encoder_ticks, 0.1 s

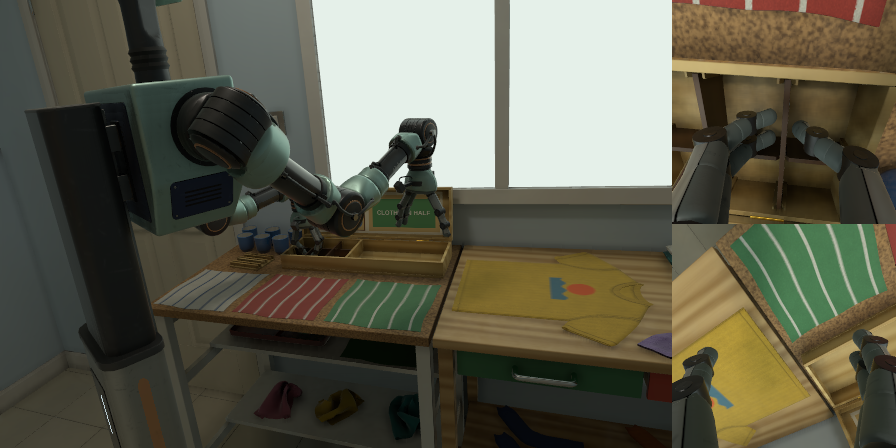R joints 44 -14 71 -11 -116 -85, 607 -130 205, 0 0 -100, 0 100 0, 126, tips 0 -75 146, 12 74 147, -12 74 147. L joints 25 13 73 16 -96 -63, 554 323 42, 3 -6 -100, -50 86 -7, 15, tips 0 17 145, 12 -15 147, -12 -15 146. Torso joints 784. Base. Camera -257 -913 599, 57 76 -30, 77 -62 -10
2551,1891,2857,1923,732,1080,126,0,-75,146,12,74,147,-12,74,147,2328,2196,2880,2225,953,1331,15,0,17,145,12,-15,147,-12,-15,146,784,0,0,2048

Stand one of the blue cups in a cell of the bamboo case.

2551,1891,2857,1923,732,1080,126,0,-75,146,12,74,147,-12,74,147,2328,2200,2893,2229,940,1334,20,0,22,145,12,-21,147,-12,-20,146,784,0,0,2048
